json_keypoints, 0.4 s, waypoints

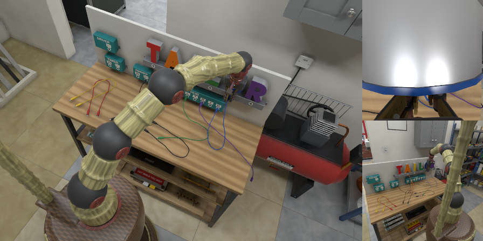R 738 -299 205, 16 0 -99, 1 -100 0, 11. Base. Camera -144 -344 1164, 55 17 -82, 41 -91 9
{"arm": {"points": [719.2, -298.8, 323.5, 738.3, -283.5, 205.0, 738.5, -314.1, 205.1]}, "base": [0.0, 0.0, 0.000]}

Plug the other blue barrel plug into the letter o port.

{"arm": {"points": [713.1, -298.5, 323.1, 739.4, -277.3, 206.0, 739.7, -319.0, 206.0]}, "base": [0.3, 0.0, 0.000]}
